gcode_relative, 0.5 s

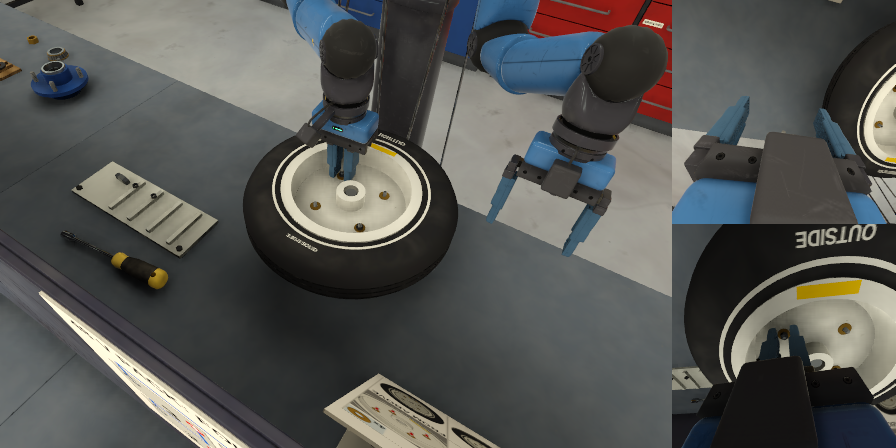R 397 111 113, 0 0 -100, -8 100 0, 18. L 415 421 184, 25 0 -97, 0 -100 0, 94. Base. Camera 881 382 638, -55 -32 -77, -53 85 3

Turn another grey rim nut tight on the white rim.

T1 G91 G1 X-0.6 Y-0.2 Z-0.3 A0.0 B0.0 C-11.5 S0.0
T2 G91 G1 X0.0 Y0.0 Z0.0 A0.0 B0.0 C0.0 S94.0
